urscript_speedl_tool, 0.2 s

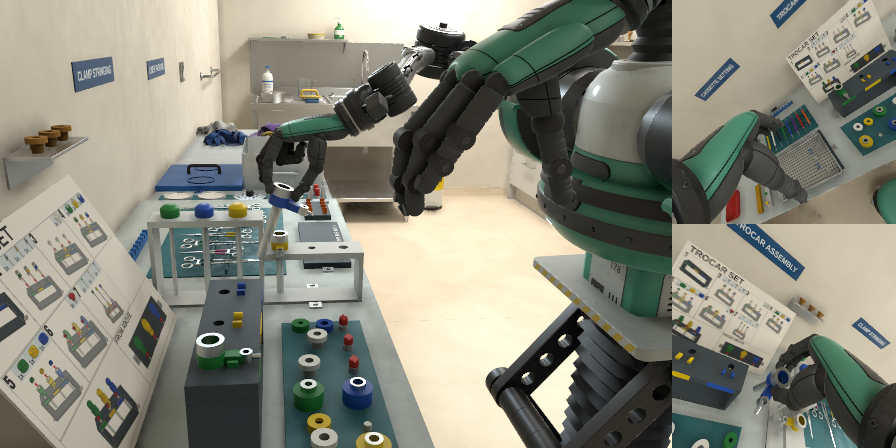R -77 224 830, -33 94 -5, -94 -32 5, 24, tips 15 25 124, 24 64 126, 6 65 125, -10 43 56, -22 42 51. L 111 104 392, 0 100 0, 99 0 11, 96, tips 15 12 123, 21 -106 124, 4 -106 125, -13 -107 122, -28 -104 102. Base. Camera 483, 1 32 95, 100 -2 0

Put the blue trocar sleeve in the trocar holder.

speedl(in_tool([0.098, 0.058, 0.033, -0.22, 0.24, -1.02]), a=5) # right
rq_move(230) # right
set_thumb([0.000, 0.000, 0.000]) # right
set_index([0.000, 0.000, 0.000]) # right
set_middle([0.000, 0.000, 0.000]) # right
set_ring([0.000, 0.000, 0.000]) # right
set_little([0.000, 0.000, 0.000]) # right
speedl(in_tool([0.000, 0.000, 0.000, 0.00, 0.00, 0.00]), a=5) # left
rq_move(0) # left
set_thumb([0.000, 0.000, 0.000]) # left
set_index([0.000, 0.000, 0.000]) # left
set_middle([0.000, 0.000, 0.000]) # left
set_ring([0.000, 0.000, 0.000]) # left
set_little([0.000, 0.000, 0.000]) # left
set_base([0.000, 0.000, 0.00])
